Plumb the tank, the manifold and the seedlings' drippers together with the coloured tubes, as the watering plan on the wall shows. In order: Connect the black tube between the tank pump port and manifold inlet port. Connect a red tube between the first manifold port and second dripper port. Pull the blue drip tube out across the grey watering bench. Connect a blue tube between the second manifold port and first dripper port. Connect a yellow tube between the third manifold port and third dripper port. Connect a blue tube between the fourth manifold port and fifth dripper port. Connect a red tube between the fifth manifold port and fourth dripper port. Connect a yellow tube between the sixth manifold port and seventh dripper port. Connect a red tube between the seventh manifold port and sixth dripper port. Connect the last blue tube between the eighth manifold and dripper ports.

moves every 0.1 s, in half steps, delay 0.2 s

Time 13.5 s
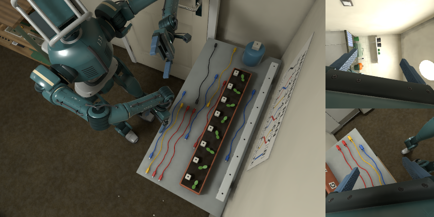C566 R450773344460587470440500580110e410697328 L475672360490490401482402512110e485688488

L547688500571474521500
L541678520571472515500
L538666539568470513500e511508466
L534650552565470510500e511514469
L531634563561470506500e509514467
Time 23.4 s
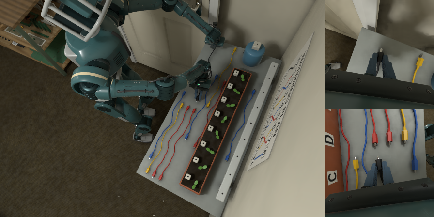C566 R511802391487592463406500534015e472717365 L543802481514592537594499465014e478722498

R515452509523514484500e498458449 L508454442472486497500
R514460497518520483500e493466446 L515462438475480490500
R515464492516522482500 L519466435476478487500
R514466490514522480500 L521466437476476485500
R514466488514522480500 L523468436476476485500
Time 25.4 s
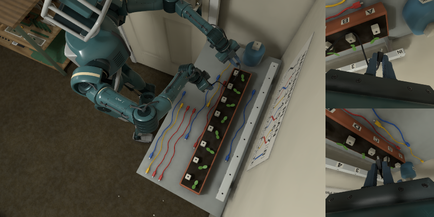C566 R526758384553584506466515593015e457691321 L563760415558578476572465560014e482712485

R503490495 L505488488493496496500
R498494499501502498500
hold
hold
B501500501
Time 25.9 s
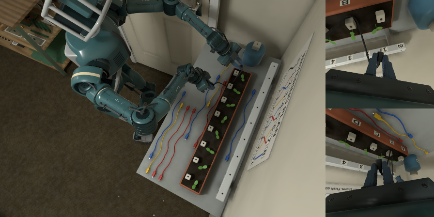C566 R527756383558581506473513595015e456691319 L565757410563574475566466567014e482712481

B507502511
B518507528
B529511544
B535513553
L503498506 B534513553
B528511544
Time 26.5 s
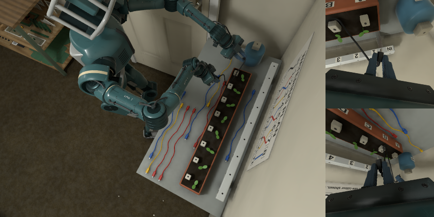C566 R540755399558581511464513592015e479690331 L574757430566573481559466573014e486712495

B517506527
hold
hold
hold
hold
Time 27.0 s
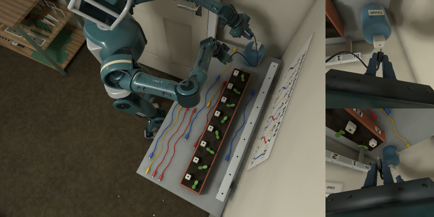C566 R552755420556581517453513587015e496690343 L584757455567573488551467580014e487712507

hold
hold
hold
hold
R516500499502502498500 L504500500496498498500
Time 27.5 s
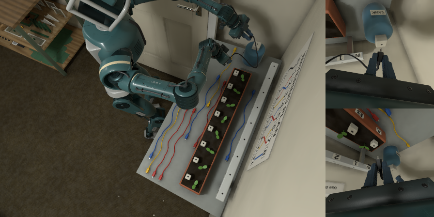C566 R551755419556581518454513588015e495690342 L583757453567573488551466579014e487712506

R534500499504502494500 L508500498494494496500
R558502498508504490500 L514502497488488492500
R578504495512506488500 L518502497484484491500
R592502493513508485500e508524512 L522502499482480489500
R598502492515508483500e511520520 L524500497480480489500
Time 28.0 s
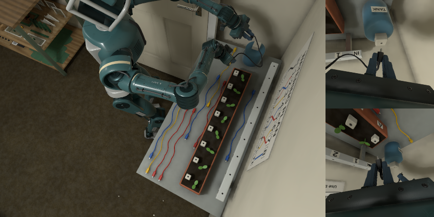C566 R559755419560578519456512589015e496693343 L584757453570571488546469583014e487713505

R598502494515508481500 L522500495480480489500
R598500492513508481500 L522502497479480487500
R598500492513508481500 L524502497479480487500
R598502492515510483500 L524502499480480489500
R594502494513508483500e514532552 L520500497480482489500e499508486
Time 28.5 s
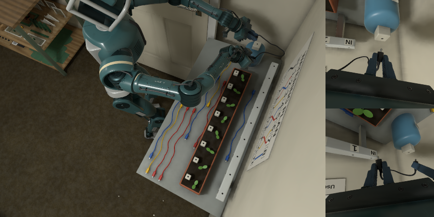C566 R585756416572565523464507593015e499700349 L591757452579560489526483595014e487718502

R586500495511508484500e512528558 L518500499482482489500e499512482
R566500496510506488500 L514500499488486490500
R542500496508504492500 L508502498492492494500
R520500497 L504500500496496498500
hold
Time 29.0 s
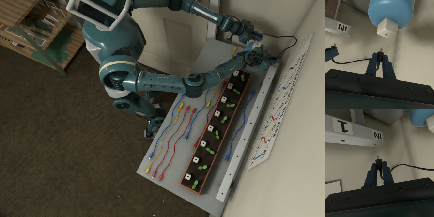C566 R610757414582551524472501596015e503709364 L596758452586550494508499600014e487722496

hold
R500500500
hold
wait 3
R500508502 L500508502
R500518504 L498518506
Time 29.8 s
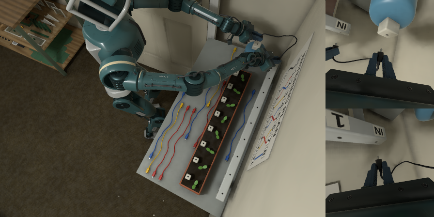C566 R611756414583550524472500596015e503710365 L597758452586550494507500600014e487722496

R502532504 L496528508
R502538504 L496536508
R500538504 L496536506
R500532502 L498534502
R500530502 L500530500
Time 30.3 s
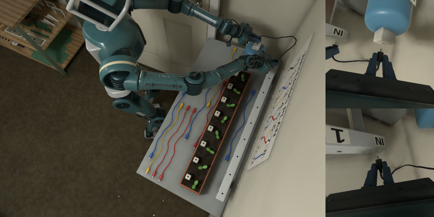C566 R612764415583550524472500596015e503714367 L596765453586550494507500600014e486725496

R500530500 L500530502
R500534500 L500532502
R500534500 L502534502
R500528500
hold
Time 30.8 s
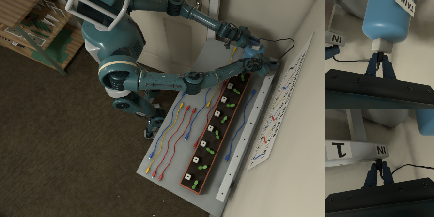C566 R612768415584548524472500596015e502719370 L596769453588548494507500600014e485728495

R500520500 L500520502
R500514500 L500512502
R500506500 L500504502
R498498500 L500498502
L500496502
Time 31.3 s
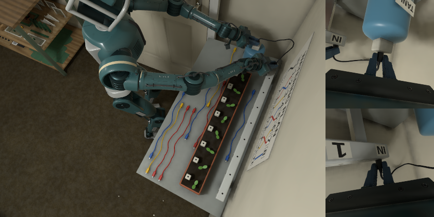C566 R612768415584549524472500596015e502718370 L596769453587549494507500600014e485729495

hold
hold
R498496500500500500516 L500496502500500500516
hold
hold
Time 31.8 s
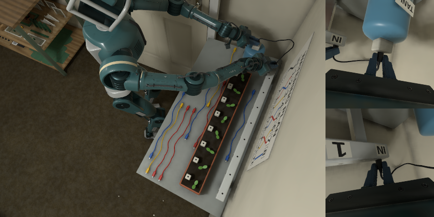C566 R612768415583550524472500596015e502718369 L596769454586550494507500600017e485728496

hold
L500502498
hold
R494496498e502488492 L494496498
R484488497498500502500e499480474 L486488501502500500500
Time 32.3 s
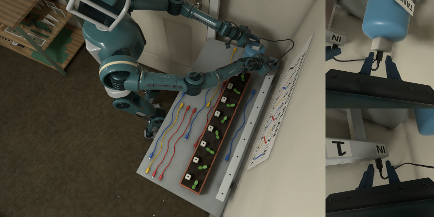C566 R612768415583550524472500596031e502718369 L596769454586550494507500600030e485728496

R462480495496498504500e496478446 L478480503506504502500
R436474498494496508500e491466428 L472474503510510506500
R414474501490494512500e487456426 L472476501516514509500
R402480506487492517500e488454438 L478482501520520511500e505464526
R396488510485490519500e488456450 L482488501523522513500
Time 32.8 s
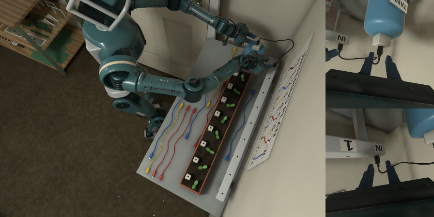C566 R598762415580556524470503595031e501709354 L590763454584554492514493599030e485725504

R394492510483490521500e487458462 L484488503525522515500e504480508
R392490510483490521500e487460470 L484488501525524515500e502472508
R392490510483488521500e487462476 L482488501523524515500e504460508
R396492506483488521500e489464480 L482488501523524513500e506468504
R400496502483490521500e489468484 L478494499525524515500
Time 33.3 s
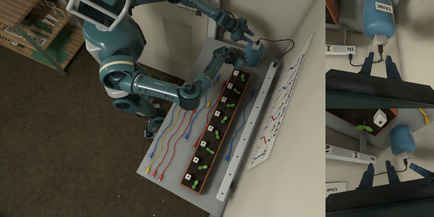C566 R572759417568570521461510592031e498700345 L585760454575565489535476591030e486718507

R411506487481488521496e489476484 L470502497525522517496
R425518471479484523500e487484478 L458514490525520517500
R438526458479482523500e485486475 L447524486525520519500
R448532450477482521500 L441532484525520521500
R452534444477482521500 L439534484525520521500
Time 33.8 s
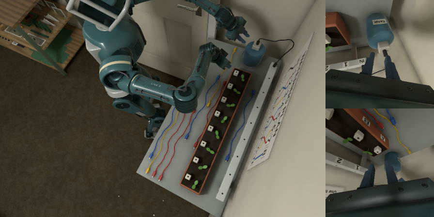C566 R548760414550585515447516584027e494693339 L576761453562578491557463573026e487711508

R452534442477482521500 L437532484525520521500
R452534440477482521500 L437532484525520521500
R454534442477482521500 L437532484523520521500
R454534442477482519500 L439532484523518521500e505494480
R454532442477480519500 L437532484525518521500
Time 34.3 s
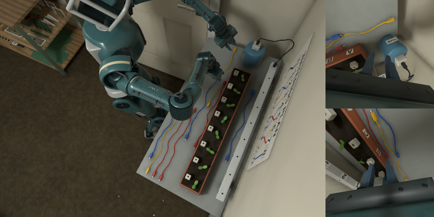C566 R534769398531595503430521569027e490692332 L559770449545589500577461551026e487710506

R454530442479482521500e489498486 L437530484525520521500
R454532442477482521500e492498488 L437532484525520521500
R454532442477482519500e494502492 L439532486525520521500
R454530440477482519500e491510486 L439530484525520521500
R454528440477482519500e489524480 L437530484525518521500
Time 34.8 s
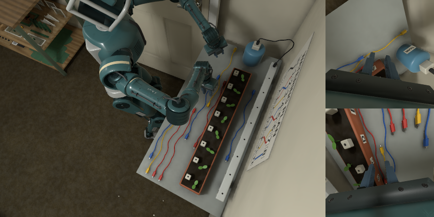C566 R521778382514598486415519550027e487693328 L542779445528595515591468526026e488710500

R454530440477482519500e489532482 L437530486525518519500
R456530442477482519500e489530482 L439528486525520521500
R456530442477482521500e491524486 L439528486525520521500
R456528442479482519500e492522490 L441526486523518519500
R458528444479482519500e489532486 L444526488523518519500
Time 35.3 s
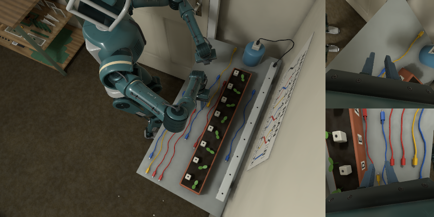C566 R507787364499594465405509529027e483700323 L523787441514592536599485500026e489713487

R464522451481486517500 L452522490521516517500
R475516465486490511500 L464516489515512513500
R485510481492494506500e494514494 L480510495508506508500
R494504492 L492504498
hold
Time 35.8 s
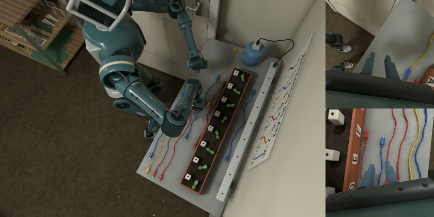C566 R498792353492587452401501517027e481705320 L512792438508587549599499486026e488717479

hold
hold
B499498497
B496494490
R500502498500498500500 B493487480
B490480471
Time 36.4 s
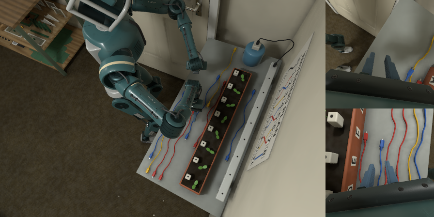C566 R497793352491587451401500517027e480706319 L511793437507587549599500485026e488718478

B487475462
B484471456
R498498500 B482469452
B482468451
B483468452
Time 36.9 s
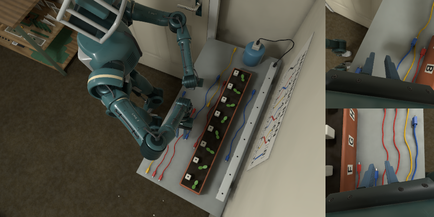C566 R477793323484587453405500531027e455706294 L504793406515587548595500470026e487718449

B484470455
B486474460
B488479467
B491485476
B495491486
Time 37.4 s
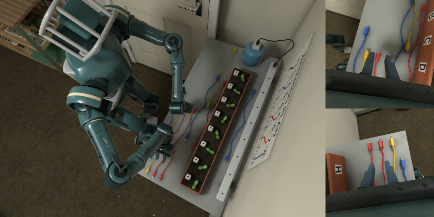C566 R453793298477587456411500545027e429706274 L492792376522587545590500456026e483718423

hold
hold
hold
hold
hold
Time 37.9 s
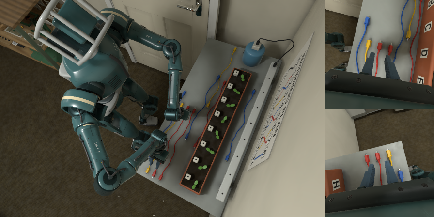C566 R447793294476587456412500548027e420706269 L489793370524587544588500453026e481718415

R498508496 L502508504
R498518490 L506520510
R495532483500498500500e490522497 L509534518
R494542479e485530495 L511542521
R493544477 L511544521
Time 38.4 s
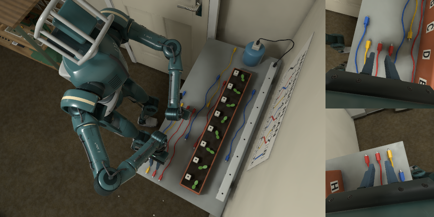C566 R447795292476587456412500548027e420707269 L490796371524587544588500453026e481719416

R493542477 L513542521
R492536481500498500500 L510538520
R494528485 L508530514
R495518489 L506518509
R496512495 L503512507
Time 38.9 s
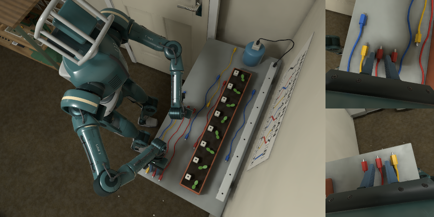C566 R445806286476587456412500547027e417713268 L493807377524587544588500453026e481725419

R499506498
hold
hold
R499504498500500500473 L502504504502498499474
hold
L503506503500500500500
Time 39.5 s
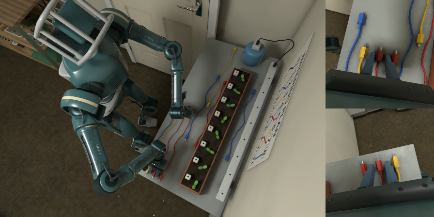C566 R444808285476587456412500547027e417714268 L493808377524587544588500453026e481726420

hold
hold
hold
R504494505505500496500 L500494496494500502500
R508478514510500494500 L497480486489500505500
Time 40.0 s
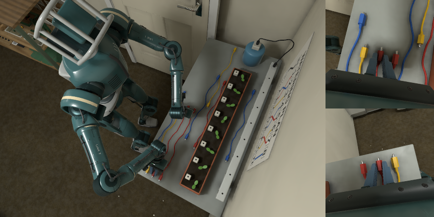C566 R444808285476587456412500547015e417714268 L493808378523587544588500453014e481726420

R515456526520500490500 L487456473480500510500
R519440536526502485500 L481442464473500513500e520464528
R526436537527504482500 L488440460469498515500e519464531
R533442534527508481500 L497448456469498513500
R541450531523514478500 L510458457470496510500
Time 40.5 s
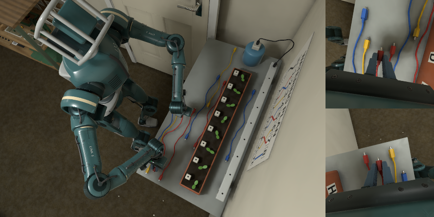C566 R448798292485595471412501548015e409710265 L491798371516594529588499453014e484721425

R545456527519520477500 L519466458471494508500
R549458525518522475500 L523472456470494506500
R550460523518522475500 L526474457469494504500
R550460523518522475500 L526474457472494505500
R550460523516524476500 L526472457472492505500
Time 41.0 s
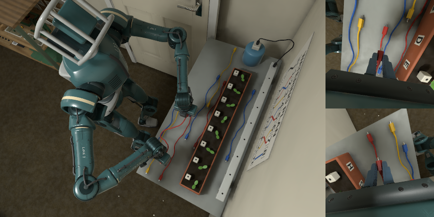C566 R460784299504599491422509562015e401706263 L495788359507600501591494458014e487717431

R550460523516524476500 L526472457470492506500
R551458525518522475500 L526472457470494506500
R551458525518522475500 L526470457469494504500
R552458522517522474500e501492502 L526470457469494504500
R552456522517522474500e503490501 L526470459470494506500
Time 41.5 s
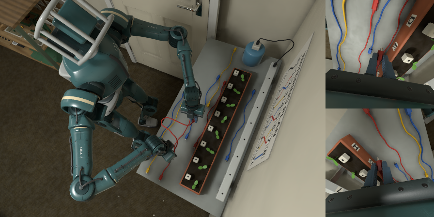C566 R474773306527596503441514580015e400704263 L502780347502596474594489467014e488719435

R550456521518522475500 L526470459472492505500
R549458519516522476500 L526470459472492505500
R544462519515520479500 L525472460474494504500
R536470515512516482500 L518478469477496503500e499504498
R525478509508512488500 L511484480486498502500
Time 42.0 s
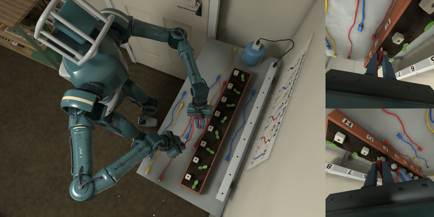C566 R488761311550586509463512592015e401703263 L509772336500586449596486477014e487722436

R511488506504506494500 L507492491494498500500
R503496503
L500500500
hold
hold
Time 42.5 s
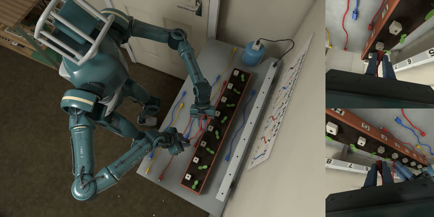C566 R493757313557582510470509595015e403703263 L511769332500581441597485480014e487723435

hold
B501502503
B504508513
B507515526
L503500503498500501500 B511522539
B513527548
B515531554
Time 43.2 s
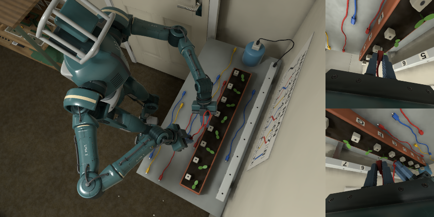C566 R498757320557582513466509594015e410703267 L516769339503581441598485484014e488723442

B515533557
B515532556
L498500500 B513529551
B511524543
B508518532
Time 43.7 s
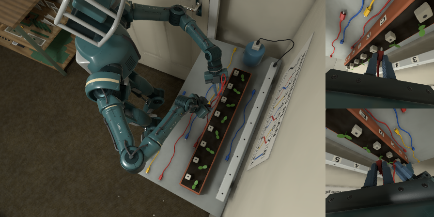C566 R523757360553582523448509585015e447703289 L536769382514580442599485504014e487723476

B505511519
hold
hold
B500500500
hold
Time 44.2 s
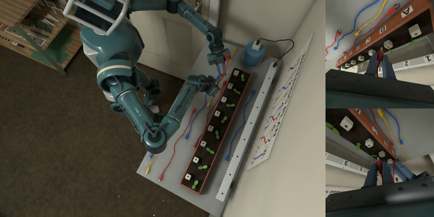C566 R532757382550582529439509579015e464703304 L542769406520580444598485514014e484723494

hold
hold
hold
hold
hold
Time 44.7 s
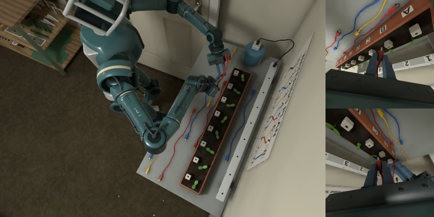C566 R532757381550582529439509579015e464703303 L542769405520581444598485514014e484723494

hold
R516500497502502498500 L502500498496498500500
R536500495506502494500 L504500496492496500500
R564500494512504488500 L508502492486494501500
R586498489517506483500 L512500488482492501500
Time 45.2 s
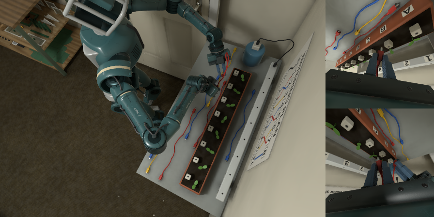C566 R533757381551581529440509579015e464703304 L542769405521580443598485515014e484723494

R598498486519508483500 L514502487478492501500
R604498488519508481500 L514500487476492501500
R604498496517506481500e537506527 L514502487478492501500
R602500506517506483500 L514502487480492501500
R599502524514506487500 L513502485482492501500
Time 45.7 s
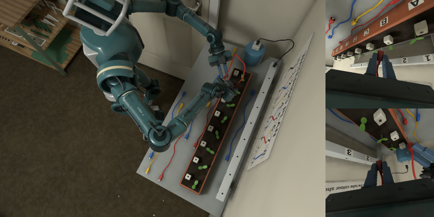C566 R559757378564567538446505584015e471706308 L546769402524568431596491525014e482731495

R593506539510504490500 L516500487484492501500
R590508549508504492500 L518500487486494501500
R590508553508504492500 L518502487488494500500
R586508551508504492500 L518502487488494500500
R580508547506502494500e545514584 L516502491488496500500
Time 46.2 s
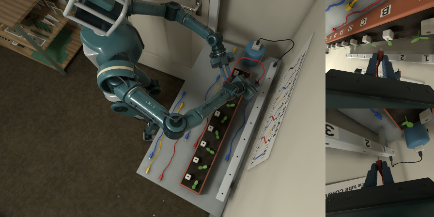C566 R583758385572556541449502586015e484710321 L549769398528557423595496532014e480735493

R561506536504502496500e533512571 L512502494490496500500
R539504525504502496500e518514547 L506500496
R518502511 L502502498498498500500
hold
L500500500
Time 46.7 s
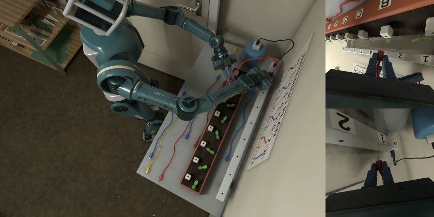C566 R602760395576550542451500587015e495715341 L553770396531550419593500536014e479738489

hold
L500500500
R500506502 L500506502
R500512506 L502514506
R498520508 L502524508
R498526506 L502530508
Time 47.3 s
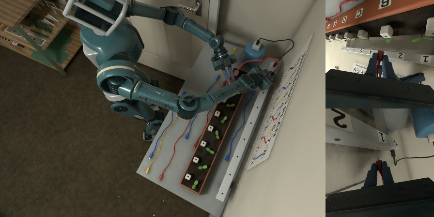C566 R602760396576550542451500587015e495715341 L553770396532550419593500536014e479739489

R500530504 L500532504
R500528502 L500530502
R500528500 L500528500
R500530500 L500530500
R500534500 L500532500
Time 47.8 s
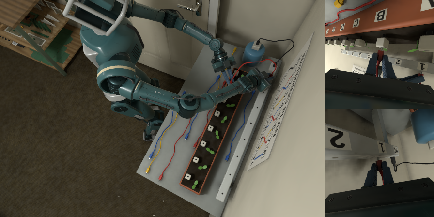C566 R602767397576549542452500587015e495720344 L554778398532549419593500536014e477743487

R500534500 L500532500
hold
hold
R500520500 L500520500
R500512500 L500512500
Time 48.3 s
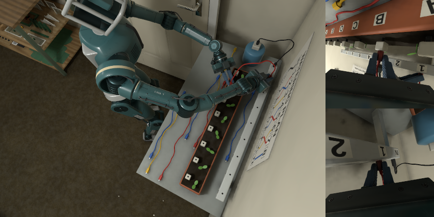C566 R602769397577547543452500588015e495722345 L554779398533548418593499537014e476744486

R500506500 L500504500
R500498500 L500498500e510488504
L500496500
hold
hold
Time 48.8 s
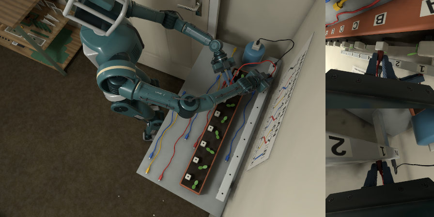C566 R602769397576549542451500587015e495721344 L554779398532550419593500536014e477743487

hold
R498496500
hold
R498494500
hold
hold
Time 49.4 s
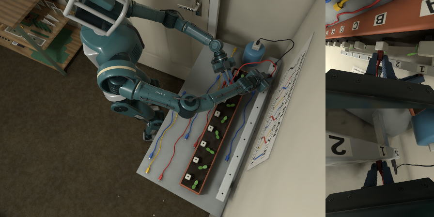C566 R602769397576550542451500587015e495720344 L554779398531550420593500536014e477742487

R498498500 L498498500500500500500
hold
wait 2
R498498500500500500516 L498498500500500500516
hold
hold
